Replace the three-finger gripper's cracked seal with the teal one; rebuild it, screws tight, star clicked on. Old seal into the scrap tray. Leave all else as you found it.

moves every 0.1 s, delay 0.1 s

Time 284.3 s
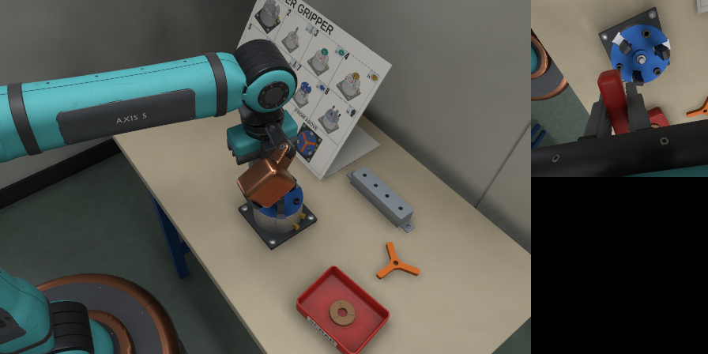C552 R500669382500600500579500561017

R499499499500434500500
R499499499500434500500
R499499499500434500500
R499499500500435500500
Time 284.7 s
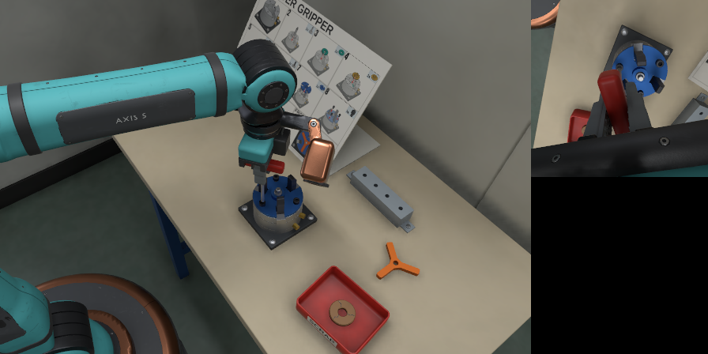C552 R500669382500600500511500599017

R499499500500435499500
R499498500500434500500
R499498499500434500500
R499498499500434500500
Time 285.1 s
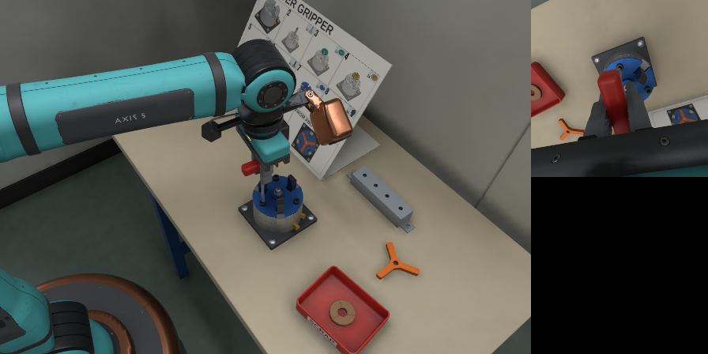C552 R500669382501600499436501577017

R499499499500435500500
R499499500500434500500
R499499500500434500500
R499499500500434500500
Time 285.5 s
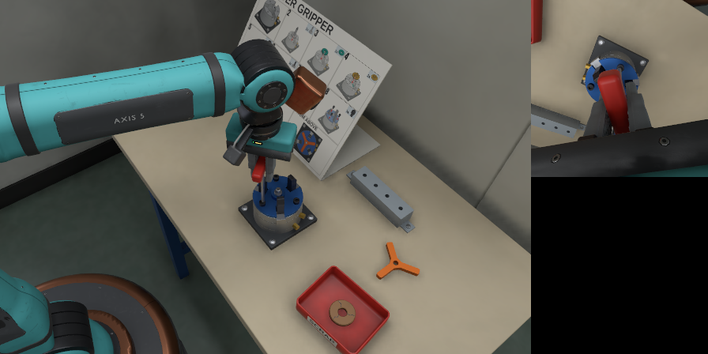C552 R500669382501600500400501507017

R499499499500434501500
R500499499500434501500
R500499500499434501500
R500499500499435500500
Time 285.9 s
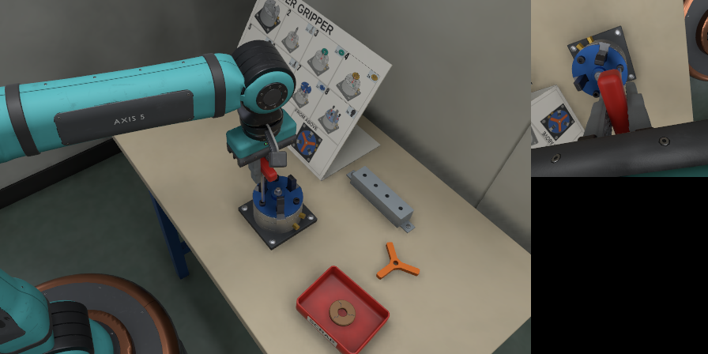C552 R500669382501600500426501433017

R499498500499435500500
R499498500500434500500
R499499500500444500500
R499499500500465500500
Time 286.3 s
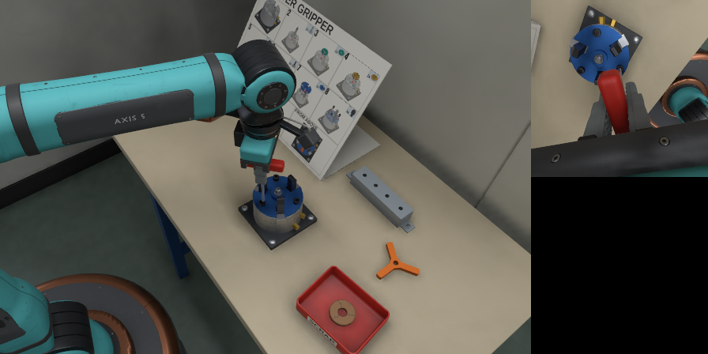C552 R500669382501600501494501400017

hold
hold
R499499499499500501500
hold
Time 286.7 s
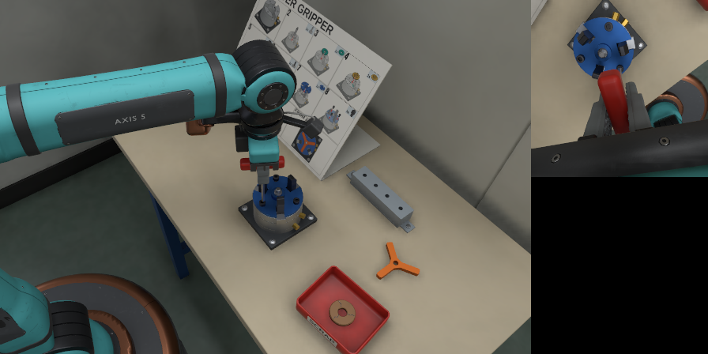C552 R500669382500600500507500400017

hold
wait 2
R499500500
R499501501
R499503501
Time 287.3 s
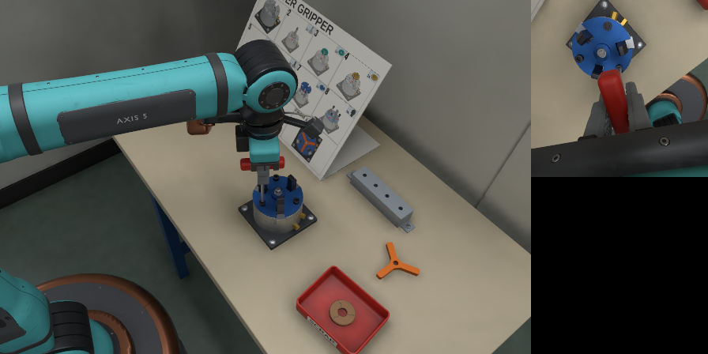C552 R500669382500600500507500400017

R499504500501501500500
R499504499501507500500
R499502500501517500500
R499500500500535499500
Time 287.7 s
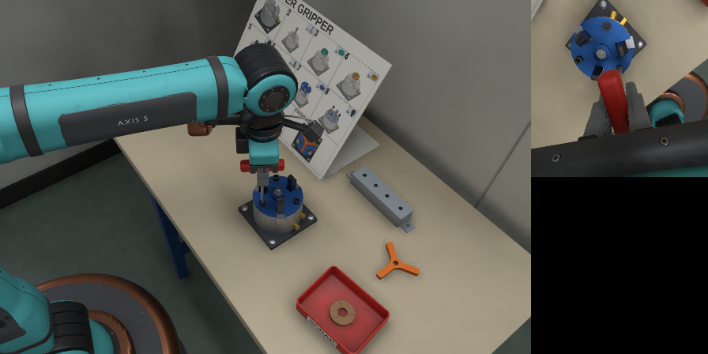C552 R500671382499600500499500400017

R499499500500552499500
R499499500501563499500
R499499500501567499500
R499499500501567499500
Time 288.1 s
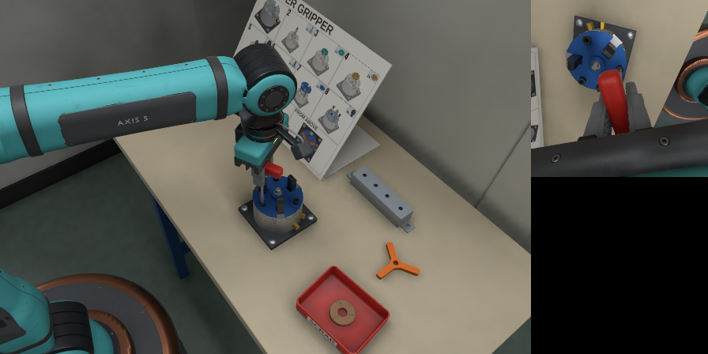C552 R500671382500600500435500424017

R499499500501567499500
R499499500502567499500
R499499500501568499500
R499499500501568499500
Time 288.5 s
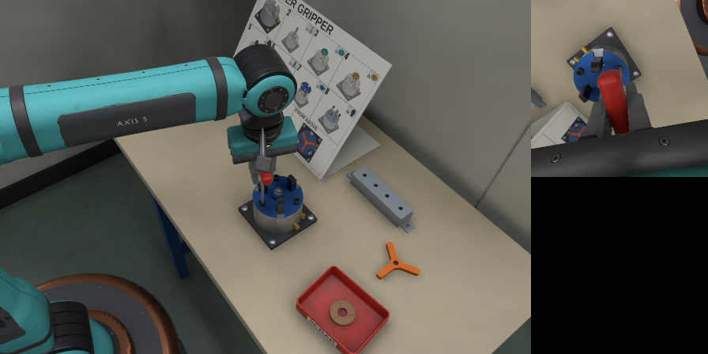C552 R499671382500600500400500495017

R499499500501568499500
R499499500501568499500
R499499500501568499500
R500499500500568500500
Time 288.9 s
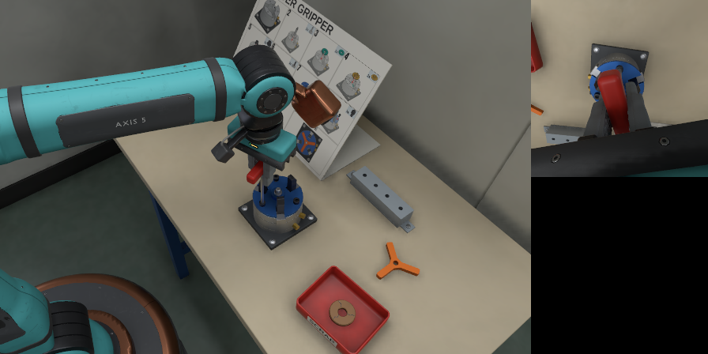C552 R499671382500600501429500571017

R500499501500568500500
R500499501500568500500
R499499501500568499500
R499499500501568499500
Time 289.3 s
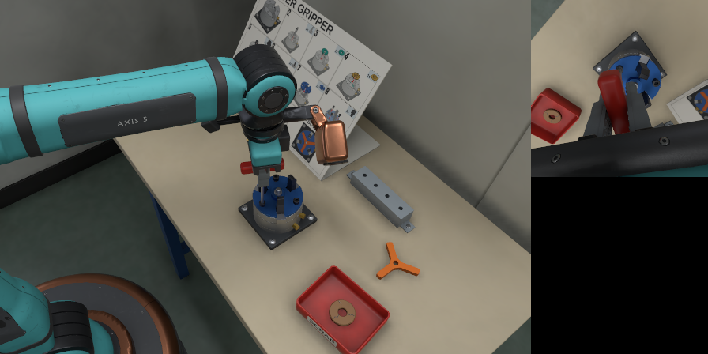C552 R499671382500600500505500600017

R499499500501568499500
R499499500501568500500
R500499500500568501500
R500499501500568501500
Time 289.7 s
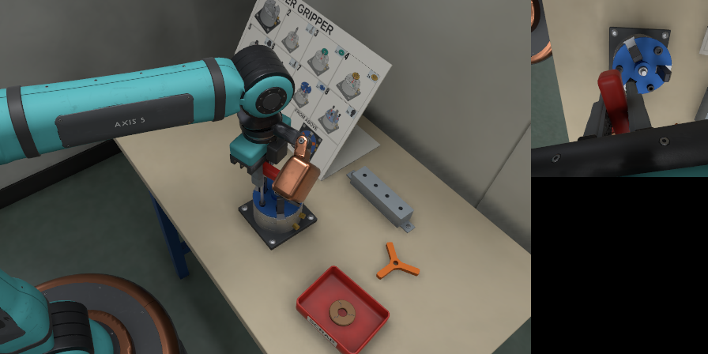C552 R499671382501600500577499564017

R500499500501568501500
R499499500501567500500
R499499500501567500500
R499499501501566500500
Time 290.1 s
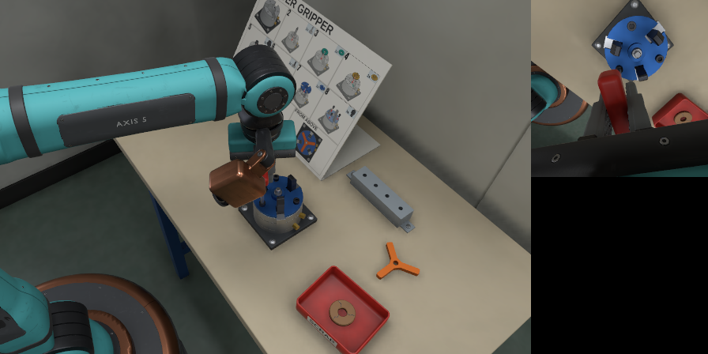C552 R499671382500600500599500486017

R500497501501547500500
R500494500501521500500
R499492500501486500500
R499493500501459500500
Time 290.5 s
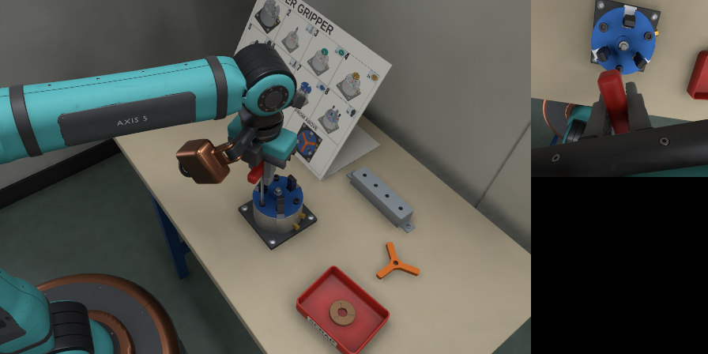C552 R500670382500600500588500453017

R499496500500441499500
R499498500499436499500
R499498500499435499500
R499498499499435499500
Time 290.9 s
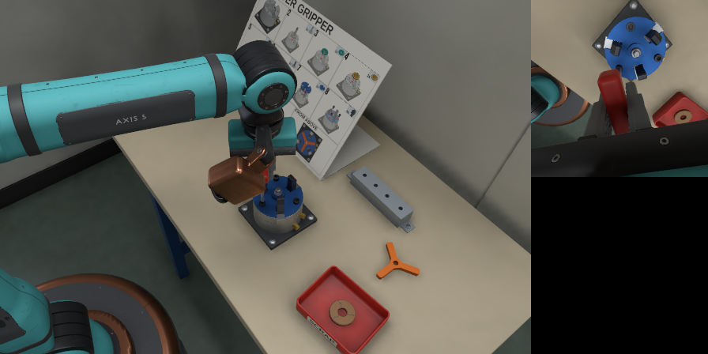C552 R500669382500600500597500525017

R499498499500434500500
R499499499500434500500
R499499500500434499500
R499499500500434499500
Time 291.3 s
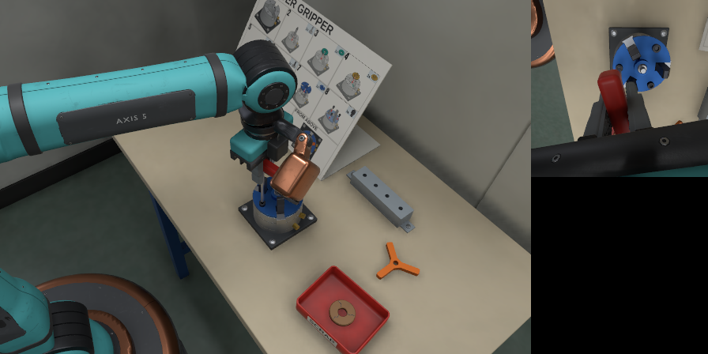C552 R500669382500600500549500587017

R499499500500434499500
R499499499500434499500
R499499499500434500500
R499498499500435500500
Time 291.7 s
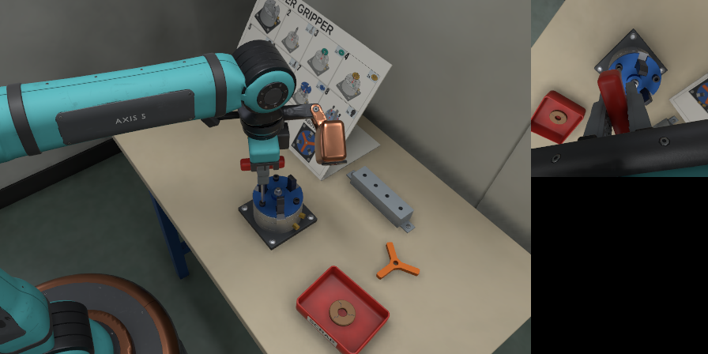C552 R500669382501600500471500596017

R499498500500435500500
R499499500500434500500
R499499500500434500500
R499499499500434500500
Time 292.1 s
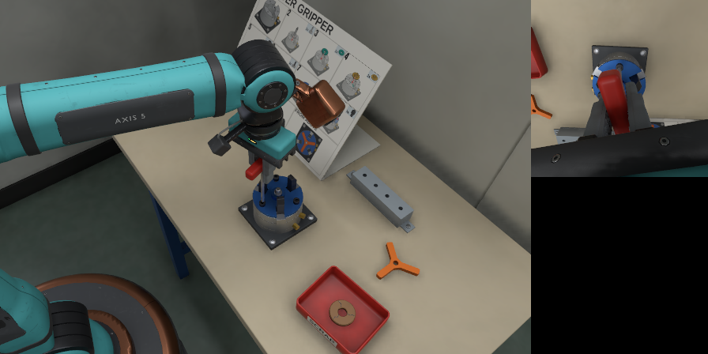C552 R500669382501600500411501546017

R499499499500434500500
R499499499500434500500
R499499500500434500500
R500498500500435500500
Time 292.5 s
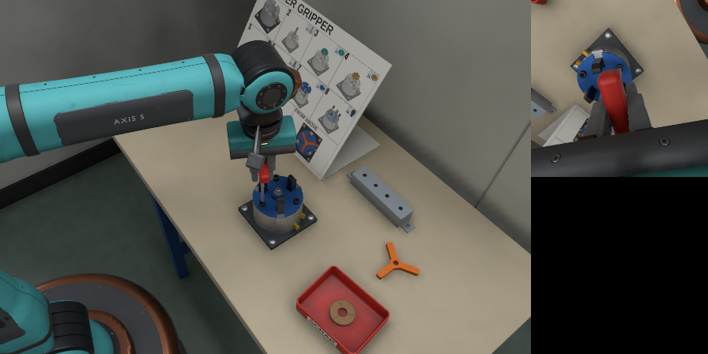C552 R499669382501600500406501467017

R500498500500435500500
R499499500500434500500
R499499500499434500500
R499499500499434500500
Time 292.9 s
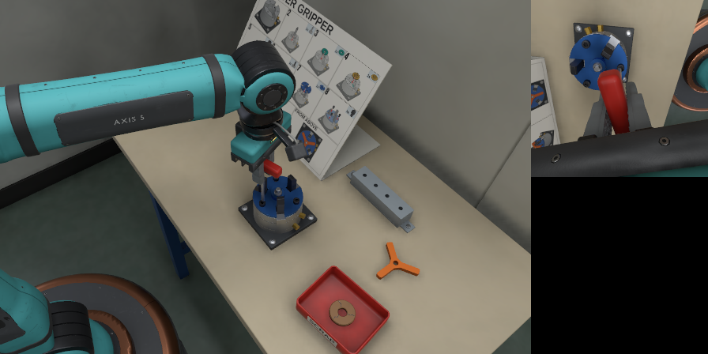C552 R500669382501600501458501409017

R499499499499444500500
R499499499499465500500
hold
hold
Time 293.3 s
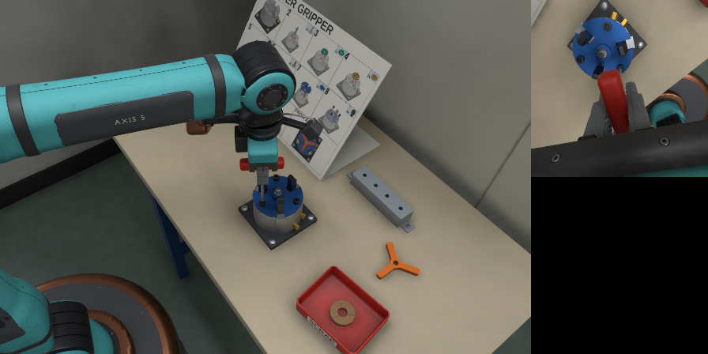C552 R500669382501600500507500400017

hold
R499499500500501501500
hold
hold
hold
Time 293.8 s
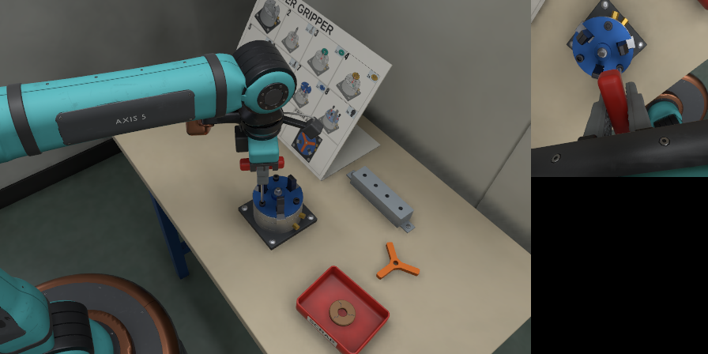C552 R500669382500600500507500400017

hold
R499501499
R499503499
R499505500500501500500
R499504500500507500500
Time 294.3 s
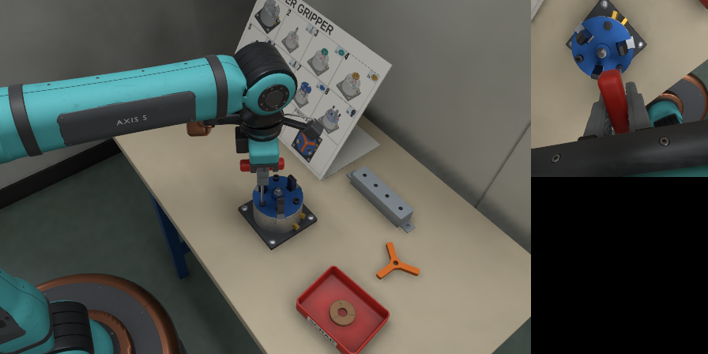C552 R500670382500600500506500400017

R499502500500516500500
R499500500501535500500
R499499500501552500500
R499499500501563500500
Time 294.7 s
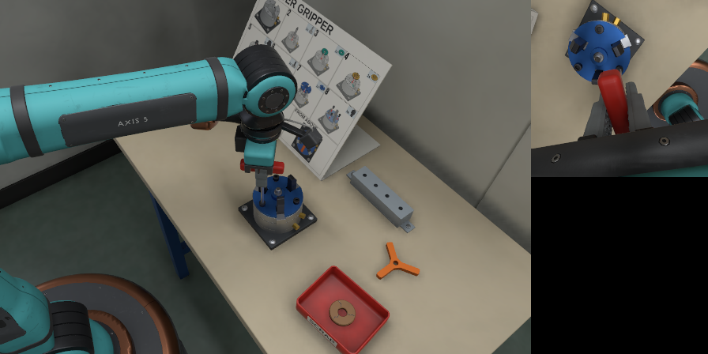C552 R500671382500600500471500404017

R499499500501566500500
R499499500501567499500
R499499500501568499500
R499499500501568499500
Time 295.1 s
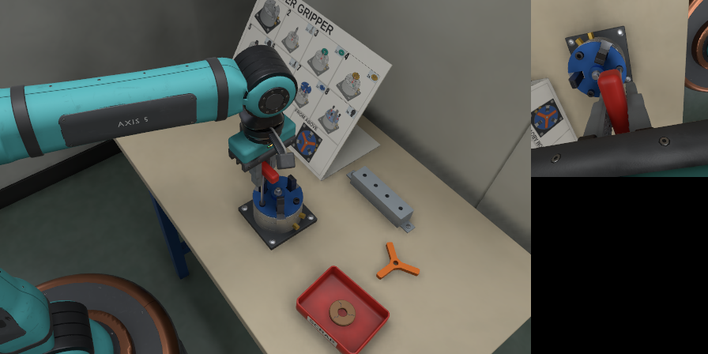C552 R500671382500600500410500456017

R499499500501568500500
R499499500500568500500
R499499500500568500500
R499499500500568499500
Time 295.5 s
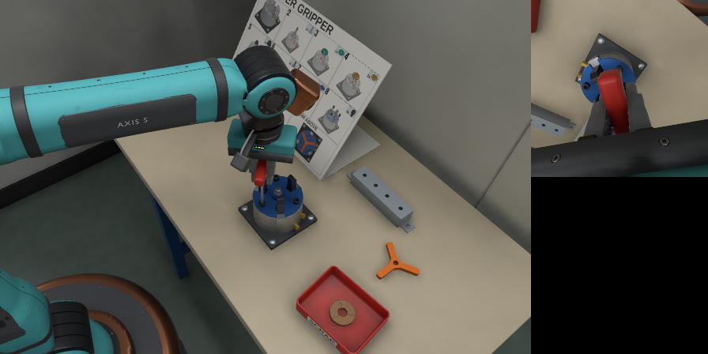C552 R500671382499600500407499537017

R499499500500568499500
R499499500500568499500
R499499500500568500500
R499499500500568500500
